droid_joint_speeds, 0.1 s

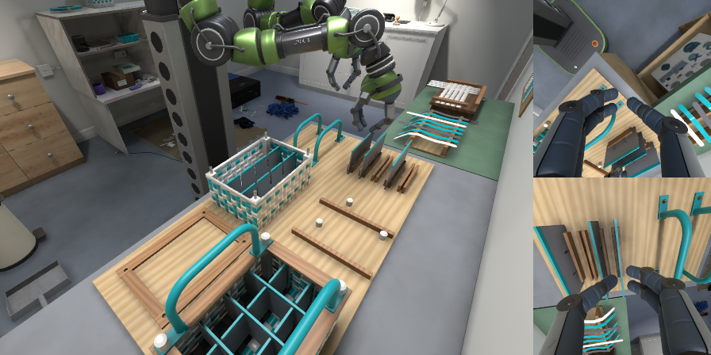R joints -28 18 83 -13 -68 -148, 568 35 931, -9 10 -99, -100 0 9, 12, tips 0 -15 145, 12 14 147, -12 14 147. L joints -14 -15 124 -32 -85 -129, 402 200 960, 0 0 -100, 75 66 0, 12, tips 0 15 145, 12 -14 147, -12 -14 146. Torso joints 736. Base. Camera 758 -616 1273, -50 59 -64, 77 63 -3

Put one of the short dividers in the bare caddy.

[0.01, 0.02, -0.05, 0.00, 0.03, 0.00, 0.90, 0.000, 0.000, 0.000, 0.000, 0.000, 0.000, 0.000, 0.000, 0.000, 0.01, 0.00, -0.01, 0.00, 0.00, -0.01, 0.90, 0.000, 0.000, 0.000, 0.000, 0.000, 0.000, 0.000, 0.000, 0.000, 0.000, 0.000, 0.000, 0.00]
